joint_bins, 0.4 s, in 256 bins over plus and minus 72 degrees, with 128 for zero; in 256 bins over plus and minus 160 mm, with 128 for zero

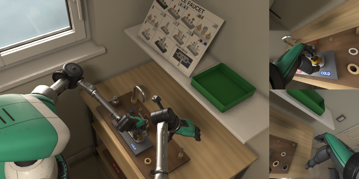R joints 101 17 -87 84 -117 82 -112, 570 27 328, 0 0 -100, 100 0 0, 96, tips 15 -12 123, 21 106 124, 4 106 125, -13 107 122, -28 104 102. L joints 77 57 -98 115 35 -83 109, 470 240 92, 1 -2 -100, -76 -64 1, 42, tips 16 -18 125, 23 -75 125, 7 -76 125, -10 -40 66, -22 -39 59. Torso joints 302. Base. Camera 195 -479 1237, 22 65 -73, 95 -31 2

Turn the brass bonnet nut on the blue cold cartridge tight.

128 128 128 128 128 128 128 255 128 128 128 128 128 128 128 128 128 128 128 128 128 128 128 120 102 146 94 155 86 188 112 128 128 128 128 128 128 128 128 128 128 128 128 128 128 128 127 128 128 128
